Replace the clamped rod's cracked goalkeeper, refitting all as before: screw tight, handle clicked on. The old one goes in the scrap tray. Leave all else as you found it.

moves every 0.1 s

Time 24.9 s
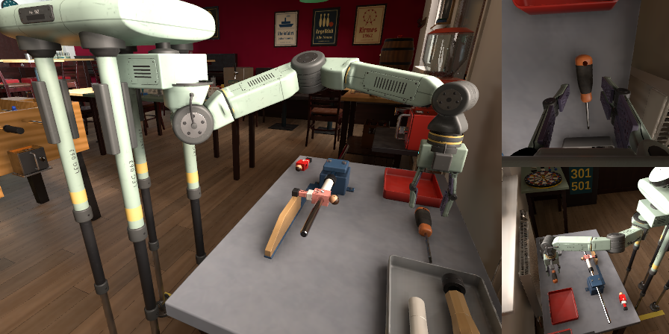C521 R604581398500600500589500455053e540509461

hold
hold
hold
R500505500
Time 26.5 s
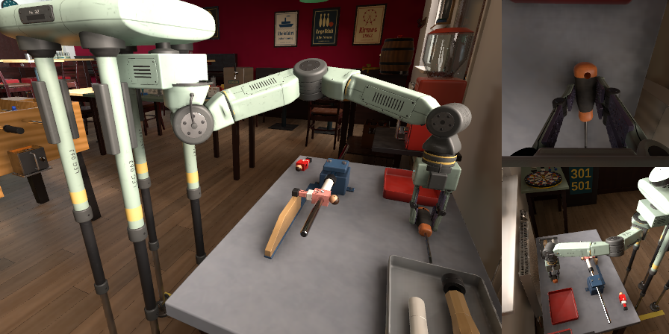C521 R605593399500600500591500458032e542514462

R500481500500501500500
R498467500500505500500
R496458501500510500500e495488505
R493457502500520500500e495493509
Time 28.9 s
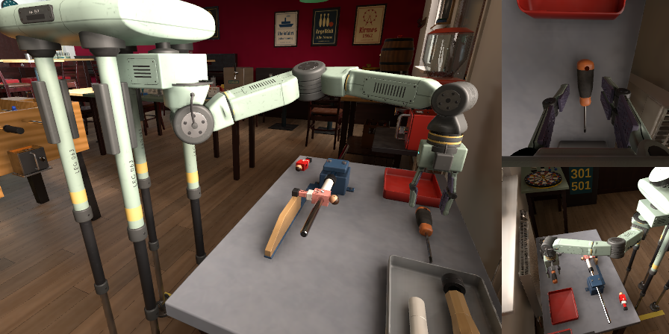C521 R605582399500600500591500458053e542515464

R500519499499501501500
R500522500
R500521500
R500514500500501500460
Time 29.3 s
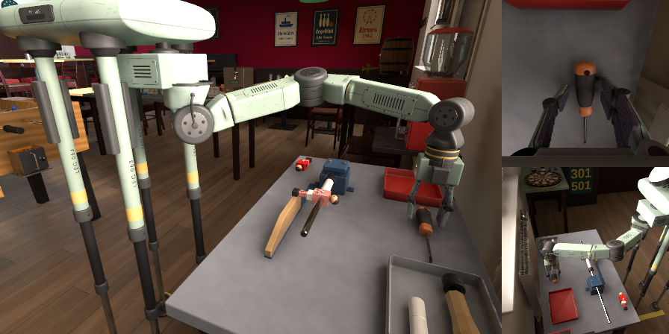C521 R605591399499600499590500457053e543519464

R499509500500501500460
R500505500500500499460
R500502500500499499460
R500500500500500500463
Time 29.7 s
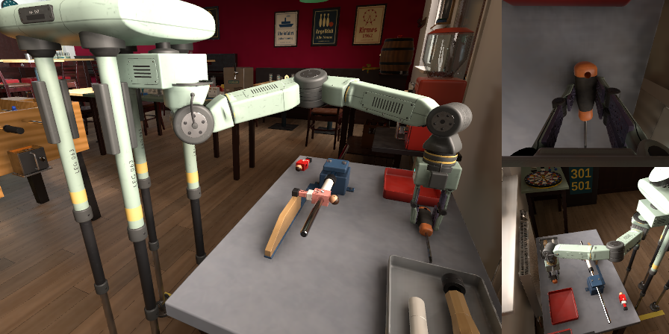C521 R605592399500600500590500457033e543520464

R500500500
hold
hold
hold
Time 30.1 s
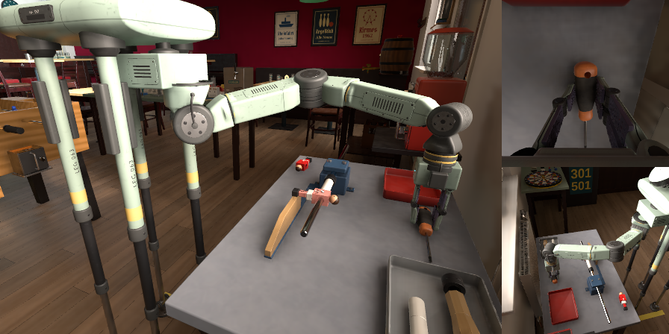C521 R605593399500600500590500457032e543520464

R500491500
R500481500
R499466501500504500500
R496457501500510500500
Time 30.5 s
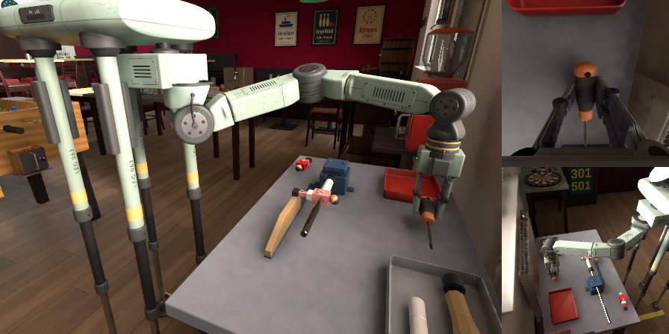C521 R605582400500600500588500453032e542517464

R493458501500519500500
R490464502500529500500
R488474503500535500500
R487481503500538500500
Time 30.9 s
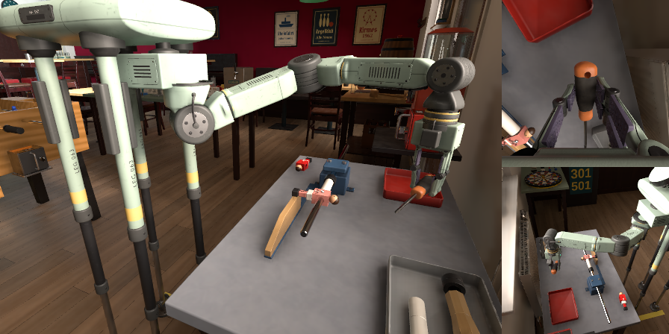C521 R600569400501600499560499420032e539510467

R486488503500539501500
R486493503500539501500
R486497502500540500500
R487500503500539500500
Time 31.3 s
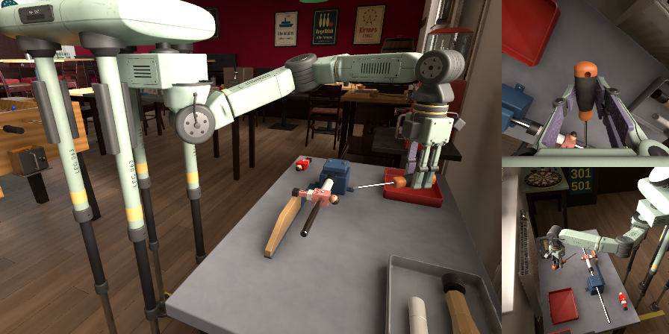C521 R595566401500600499506499400032e538510472

R487500503500539500500
R486500503500539500500
R486500502500540500500
R487500502500539501500
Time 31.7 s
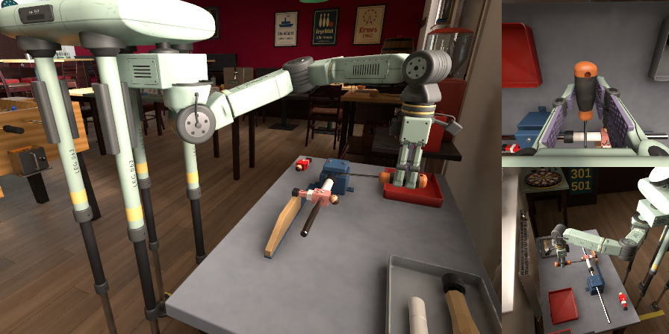C521 R589566403500600499450500413032e537512476

R487500502500539501500
R486500503500540500500
R486500503500540500500
R486500503500540500500
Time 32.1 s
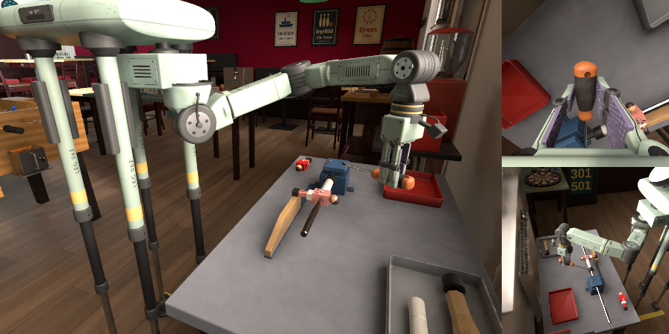C521 R583566404500600499410500456032e536515480

R486500503500540500500
R486499503500539500500
R486498502499539500500
R486496502498539501500
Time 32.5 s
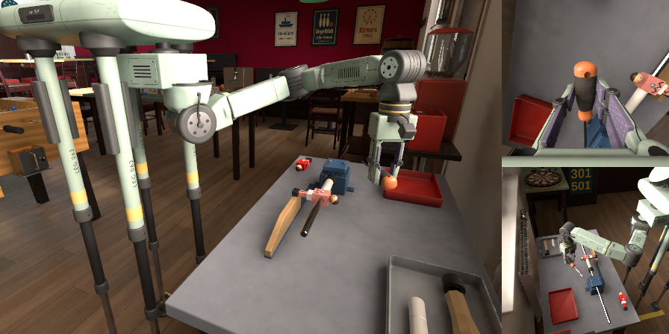C521 R577566405500600498401500512032e535517484

R487492502495538502500
R487488502492536503500
R488486502490534505500
R488483502490533507500e498504505
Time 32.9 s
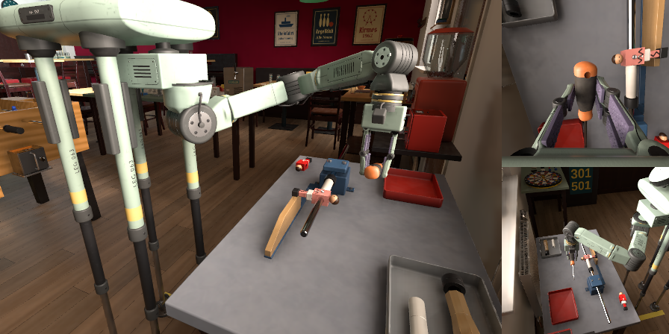C521 R572560406491599488420500560032e534523489

R487482502490531510500e497492502
R486480502490528512500e498487498
R487479502490525513500e500487494
R488479502490523515500e502487490
